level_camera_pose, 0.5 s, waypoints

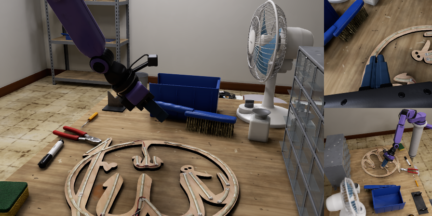R 4 320 812, 66 72 23, 33 0 -94, 2. Camera 431, 1 35 94, 100 -2 0
R501580453566572523533500406002

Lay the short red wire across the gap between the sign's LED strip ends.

R516588428566572523532500405006
